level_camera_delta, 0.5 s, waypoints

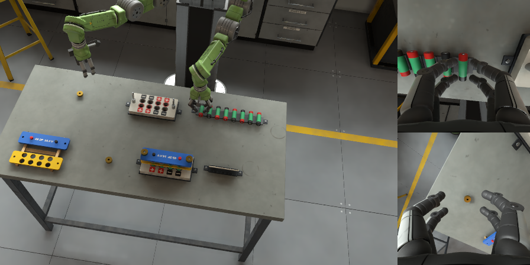R -435 1392 1215, 0 100 0, 50 0 -87, 68, tips 18 -42 146, 18 42 147, -18 42 147, -18 -42 147. L 107 1498 1090, 9 100 -2, -99 9 13, 23, tips 18 19 146, 18 -19 147, -18 -19 147, -18 20 147. Base. Camera 1548, 5 84 53, 100 -6 0

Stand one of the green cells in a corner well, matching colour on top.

R500500500500500500499t500500499i500500500m500500500r500500500 L503526496500500500501t500501500i500500500m500500500r500500500 B500500500
